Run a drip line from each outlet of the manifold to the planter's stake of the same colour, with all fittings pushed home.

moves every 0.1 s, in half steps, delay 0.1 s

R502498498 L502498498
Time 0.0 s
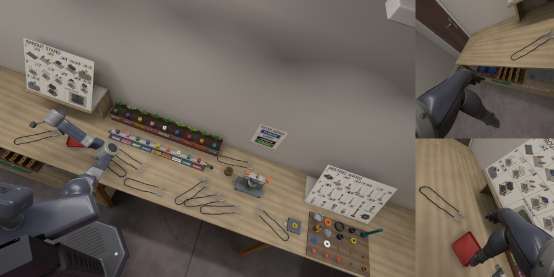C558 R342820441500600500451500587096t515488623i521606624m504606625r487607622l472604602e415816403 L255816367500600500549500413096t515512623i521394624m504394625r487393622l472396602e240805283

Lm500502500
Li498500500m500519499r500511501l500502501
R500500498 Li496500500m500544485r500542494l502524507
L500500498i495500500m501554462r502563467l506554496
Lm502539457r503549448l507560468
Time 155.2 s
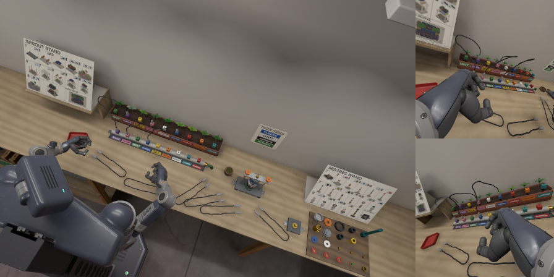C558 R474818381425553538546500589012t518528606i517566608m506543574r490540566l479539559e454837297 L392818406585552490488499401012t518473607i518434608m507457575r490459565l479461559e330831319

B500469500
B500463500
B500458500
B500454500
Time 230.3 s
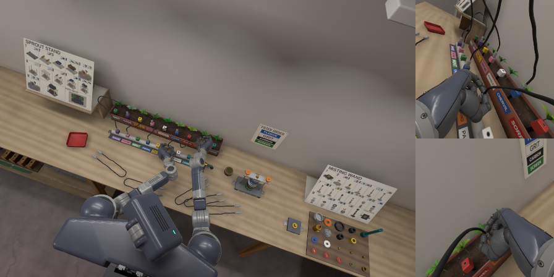C558 R545834450467546582592497539000t518536606i519553608m506544572r490541564l479539558e545823321 L494850440534544583593498463000t519463604i519447606m506455563r490457556l478459551e444831338

Rm500500497r500500497l501501498
Rt501508496m500500497l501501498
Rm500500497r500500497l500500498
Rm500500497l500500498
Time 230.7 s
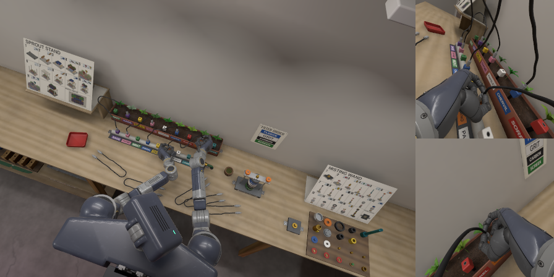C558 R545834450467546582592497539000t518536606i521552607m506544569r490541561l479540555e545823321 L494850440534544583593498463000t519463604i519447606m506455563r490457556l478459551e444831338

Rm500500497r500501497l500500498
Ri499492495m500500497l500501498
Rr500501498l500501498
Ri498493496m500501498r500501498
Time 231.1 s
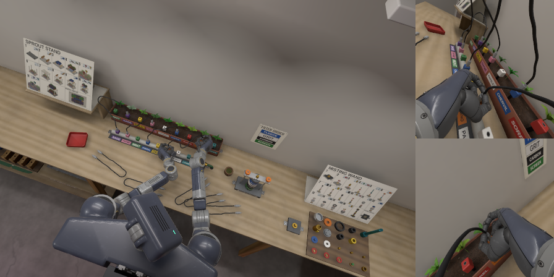C558 R545834450467546582592497539000t518536606i524551607m506544565r490541558l478541552e545823321 L494850440534544583593498463000t519463604i519447606m506455563r490457556l478459551e444831338

R502500498t500508496l500501499
Rt500507497i497494497r500501499
R502502500t501506498i500494497r500501499
Rt501504499i501496498
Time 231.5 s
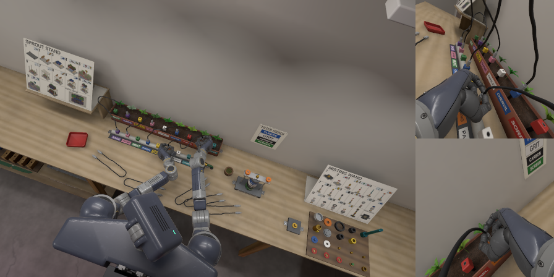C558 R545834450467546582592497539000t517536606i519552608m506545563r490542556l478542551e545823321 L494850440534544583593498463000t519463604i519447606m506455563r490457556l478459551e444831338

Rt501505498i501495497
Rt501506498r499500500
R499502504t501509496i501492495
R499504506t502511495i502490494
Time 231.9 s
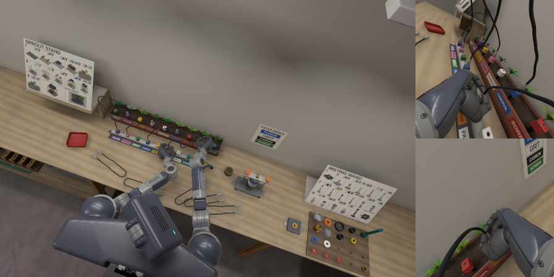C558 R545834450467546582592497539000t517536606i519552608m506545563r490543556l478542551e545823321 L494850440534544583593498463000t519463604i519447606m506455563r490457556l478459551e444831338

R499512506t502512494i502489493
R502522502t502513493i503488492
R502532500500500500500t502515492i503486491
R502544500t502516491i503485490
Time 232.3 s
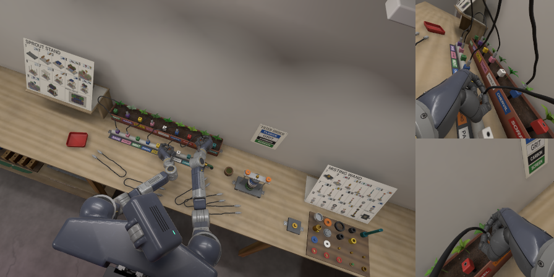C558 R545835451466545583592496539000t518536605i519552607m506545563r489543556l478542551e545823322 L494850440534544583593498463000t519463604i519447606m506455563r490457556l478459551e444831338

R502552498t502518491i504484490
R502562498r500501500
R505562497i503485491
hold
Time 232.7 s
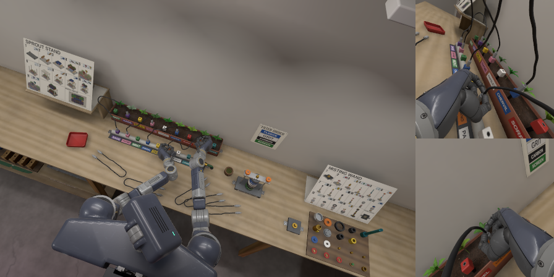C558 R544836452466543584592496539000t518537604i519552605m506545563r490543556l478542551e544822322 L494850440534544583593498463000t519463605i519447606m506455563r490457556l478459551e444831338

hold
R503524496498500502500e507506493 L503514494498500502500
R500500498500500500500 L503496496500500500500
R500494500 L504492499
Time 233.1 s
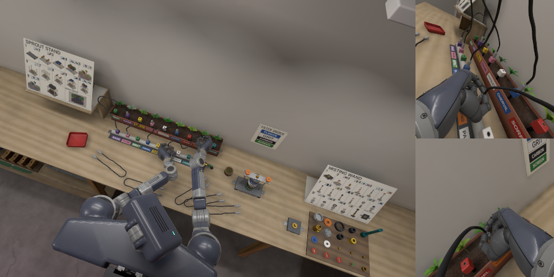C558 R544836452466544583592496540000t518537604i519552606m506545563r490543556l478542551e546823322 L494850440534544583593498463000t518463605i519447607m506455563r490457556l478459551e444831338

Le495496505
R501496496504500501500t502517491
hold
R500498498
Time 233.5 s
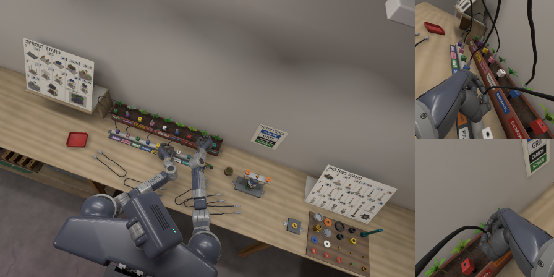C558 R545835452466543584592496540000t518537605i519552607m506545563r490543556l478542551e545823321 L494849440534544583593498463000t518463605i519447607m506455563r490457556l478459551e443831338

Lt502483490
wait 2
R500500498t502516491 L502498498t501484491i503515490
R500502500t501509495i502493495m500500502r500498502l501499502 L503500496500500500500t501491495i502507494m500501503r500501502l500500501
Rt500498501i499506500m500499504r501496505l501499503 Lt499502499i499495499m500503505r500502506l501502506
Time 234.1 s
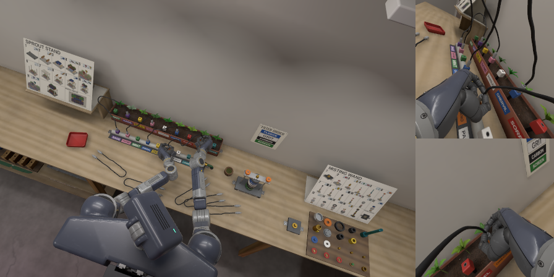C558 R545835452466543584592496540000t518537605i519552607m506545563r490543556l478542551e545823321 L494849440534544583593498463000t518463605i519447607m506455563r490457556l478459551e443831338

R500502498t499491502i498514501m500497509r500498508l501498507 Lt499509502i498488500m500499508l500502504
R503502496t500489503i498514501m500499508 L501498496t499511503i497487501m500500509r500501507
R503500492i498509501m500501506r500500504l500499504 L497498491t500508501i498491501m500500506l500500502
R505494483t500498500i499502501r500500502 L491496482t500502500i499497501r500500502
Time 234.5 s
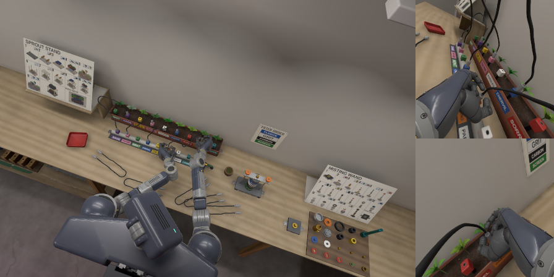C558 R545836452466543584592496540013t518527607i518567607m506543573r490540565l479539558e546824321 L495849439534544583593498463012t518473607i518433607m506456574r490460565l478461556e443831337

R509494473l500500501 L488494476r500500501
R508494477i500499500r500500501 L487488471i500501500l500500502
R503494484 L481480468500500502500
R503490484 L469468456497500506500
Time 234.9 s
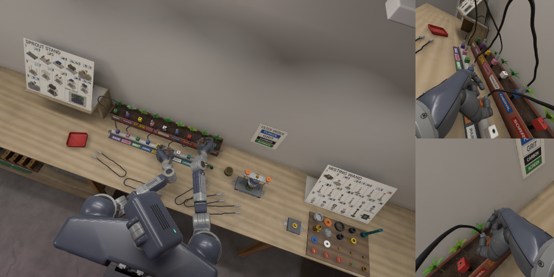C558 R546835448466543584592496540013t517528607i517566608m506544574r490540566l478539559e546826317 L492846433534544583593498463012t518472607i517434608m506457574r490460566l478461559e441834332

R504488476 L459460442492498511500l501500501
R504486466498498500500 L454458441486496522500
R505484460 L456462448482496533500
R508486457498496502500 L459468454479496541500
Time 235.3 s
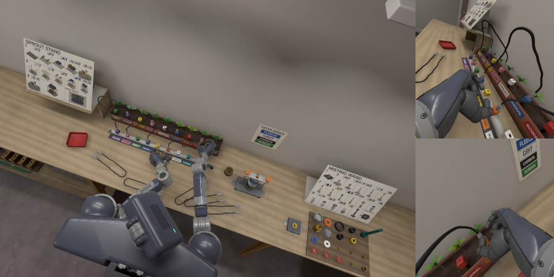C558 R547832441465544583591496540013t517528607i517566608m506544574r490540566l478539559e547829312 L482838421524557578593510464012t518472607i518434608m506457574r490460566l479461560e438836323

R506486454498494502500 L462472461478496547500
R504486452496494501500 L460474462479496549500
R503488450496492501500 L456476462481496549500
R505488448496490501500 L450478463485496550500e491500492
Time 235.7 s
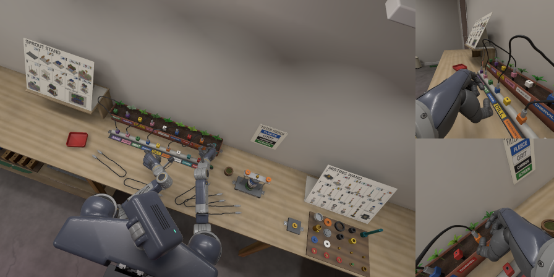C558 R548829431461546580589498545013t517528607i517566608m506544574r490540566l478539559e549833303 L472833412498573568585537463012t518472607i518434608m506457574r490460566l479461560e438836322

R505488450496490501500 L445480464489498553500
R503490450496490501500 L441484465489502553500
R503492448494488501500 L437488465491504551500
R503490448496488501500 L432492470493506550500
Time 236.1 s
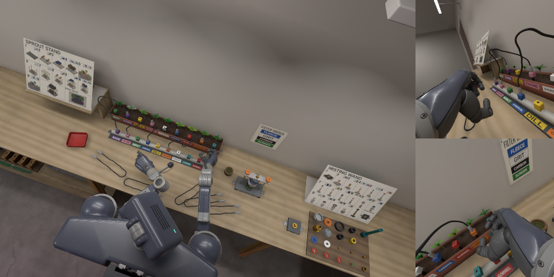C558 R549827419454548575585501552013t517528607i517566608m506544574r490540566l478539559e549835295 L457829404469572562565564458012t518472607i518434608m506457574r490460566l479461560e436838311

R503492448496488501500 L430496473496510548500
R503492448496490501500 L427498477496512544500
R503492448496490499500 L424502481497514542500
R503492448496488499500 L423508488497516540500
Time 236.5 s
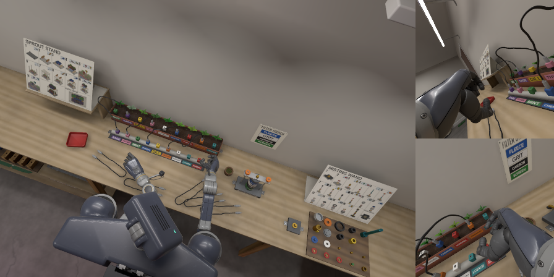C558 R549826409449550570582503558013t517528607i517566608m506544574r490540566l478539559e548836289 L443828400453562563540578452012t518472607i518434608m506457574r490460566l479461560e438836291

R505494448498488500500 L422514494496518536500
R505494450498488500500 L421518498492522533500
R504494452498488500500 L420520502490524533500
R504492452498488500500 L421524508489522529500
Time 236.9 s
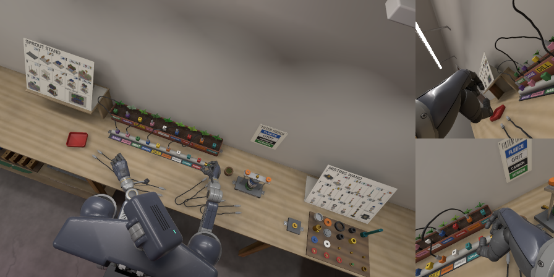C558 R550824398443551564576504565013t517528607i517566608m506544574r490540566l478539559e545837282 L425831399447552567509582444012t518472607i518434608m506457574r490460566l479461560e442829273

R506492452498488500500 L425528513487522526500
R506494452498488498500 L430528516486522522500
R504494452498486498500 L436528517483520517500
R506492452500486500500 L440528518483516515500
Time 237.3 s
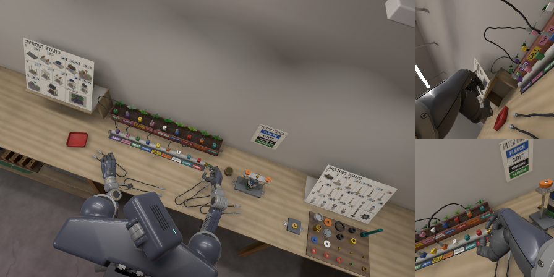C558 R551823387438553558570504571013t517528607i517566608m506544574r490540566l478539559e541838277 L409838403450549571484575436012t518472607i518434608m506457574r490460566l479461560e438829272

R508494453500486500500 L444528521481516515500
R508494453500486498500 L447530523477516514500
R509492451500484498500 L447530525475516514500
R509492449500484500500 L446534529469516515500
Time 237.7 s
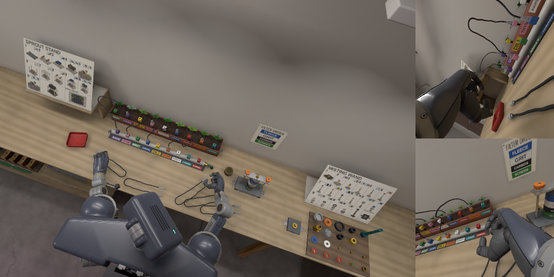C558 R553822376433553551562503579013t517528607i517566608m506544574r490540566l478539559e538838273 L397845408453556568467561428012t518472607i518434608m506457574r490460566l479461560e423829276

R509490449502484500500 L448536531463516514500
R509492451502484498500 L456534533459516513500e427486558
R508492453502484498500 L462534532455514512500e436484566
R507492459502486500500 L471532525454510510500e445484571
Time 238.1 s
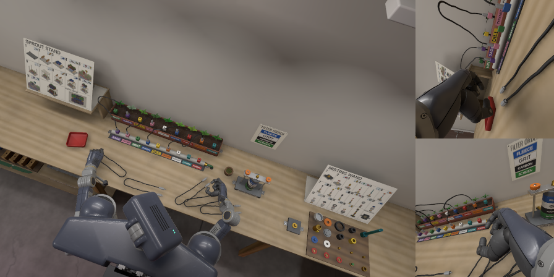C558 R554820365427553543552501585013t517528607i517566608m506544574r490540566l478539559e536837273 L387854415454569556453534419012t518472607i518434608m506457574r490460566l479461560e405826287

R506494467502488500500 L482526519452508510500
R504496476502492500500 L489516514462506508500
R503496484502494500500 L495508507475502506500
R502498490 L500504502485500503500
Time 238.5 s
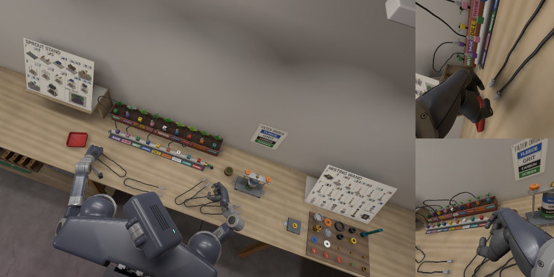C558 R555819359424553538545500589013t517528607i517566608m506544574r490540566l478539559e535838273 L382860419452581532447502415012t518472607i518434608m506457574r490460566l479461560e391820304

hold
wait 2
L500498498
hold
R501500496
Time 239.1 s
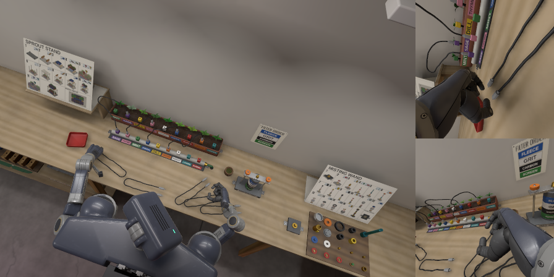C558 R555819358424553538545500589013t517528607i517566608m506544574r490540566l478539559e536838273 L382860419451582530447500415012t518472607i518434608m506457574r490460566l479461560e391820305

hold
hold
hold
L497524493502502500500
L494546491502504500500
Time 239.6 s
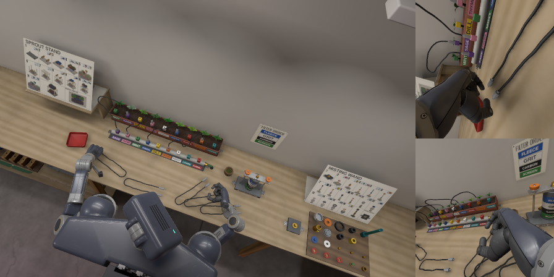C558 R555819358424553538545500589013t517528607i517566608m506544574r490540566l478539559e535838273 L382863418451582531447500415012t518472607i518434608m506457574r490460566l479461560e391820305

L495538493
L499522494
R502498498 L499512494
L497506491t500496499i500504500
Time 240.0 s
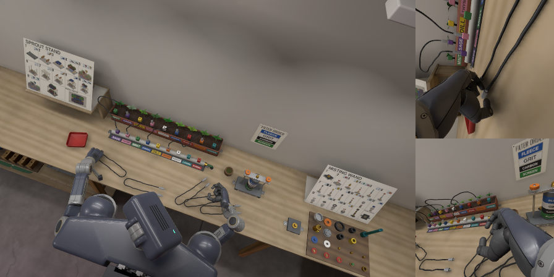C558 R555819358424553538545500589013t517528607i517566608m506544574r490540566l478539559e535838273 L381869417452582532446500416012t518472607i517434608m506457574r490460566l479461560e392820304

L497504493t500495499i501505500
L498504498t500496500i501505500
Li501505500
Lt500499500i500505500
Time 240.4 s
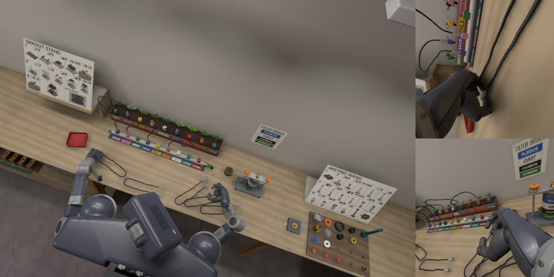C558 R555819358424553538545500589013t517528607i517566608m506544574r490540566l478539559e536838273 L381869417452581532445501416004t517467606i518439608m506457574r490460566l479461560e392820303

Lt500498500i500505500
Lt500501500i499500500
Lt501495497i501505497m500500499r500500499l500500499
Lt501489494i502511494m500500497r500500497l500500497
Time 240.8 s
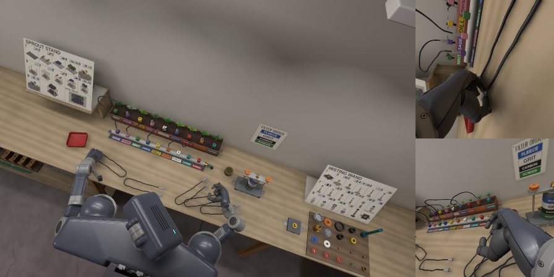C558 R555819358424553538545500589013t517528607i517566608m506544574r490540566l478539559e536838273 L381870417452581532446501416003t517467606i518441607m506457574r490460566l479461560e392820303

Lt502485492i503515492
Li503514492m500500497r500500497l501500497
L501500496t503481489i504518489m500500497r500500497
L502494498t504473481i506525481m500500497l501499498
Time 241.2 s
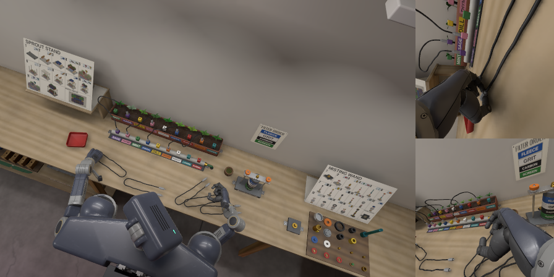C558 R555819358424553538545500589013t517528607i517566608m506544574r490540566l478539559e536838273 L381870417452581532446501416002t517466606i518441607m507457570r490460562l479461556e392820303

L504484503t504472480i506526480m500500497r500500497l500500498e505504505
L511458506m500500497l500500498
L524438504t503476484i505523484m500500497r500499497l500500498
L541426497502500498500t503480487i504520487m500500497r500499497l500499498
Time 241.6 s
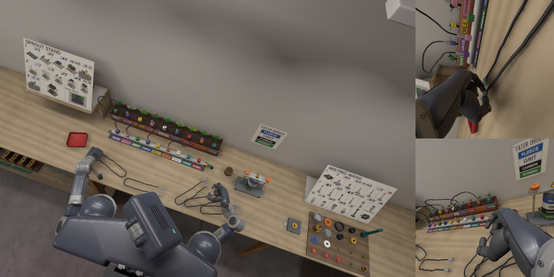C558 R555819358424553538545500589013t517528607i517566608m506544574r490540566l478539559e536838273 L383864418452582532446500416001t517465607i519441608m507457566r490460559l479460553e392821304

L561424490503502492500t502484490i503516490m500500497l500499498
L574438485507504481500t502486491i503515491m500500497r500499498l500499498
L583456480513506470500t502483489i503517488m500499498
L587472479517508462500t503480487i505520486m500498499r499499499l500499499e541526465
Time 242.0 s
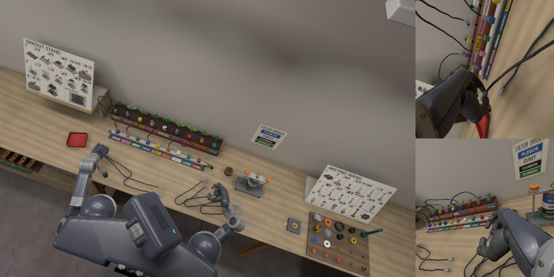C558 R555819358424553538545500589013t517528607i517566608m506544574r490540566l478539559e536837273 L399849415464585538444513418002t517466607i518442608m507456562r490459556l478459551e395822300

L591480478518508456500r499498499
L593486478518506454500i504520486
L596490476516504454500t502483490i504517489
L596492476514502458500t503480487i505520486
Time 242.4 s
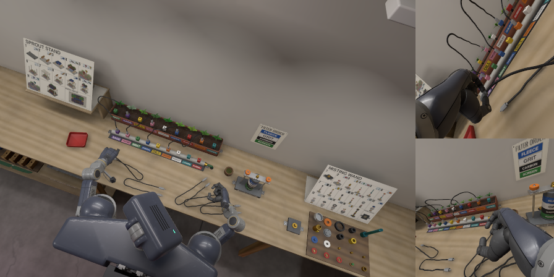C558 R555819358424553538545500589013t517528607i517566608m506544574r490540566l478539559e536838273 L418846412491586550448539424002t518466607i518442608m507455562r490457555l478458550e403827294

L593492478513500460500t502483490i504517489
L595494478511500461500
L596494476509498463500t502487494i503513492
L598490473506496465500
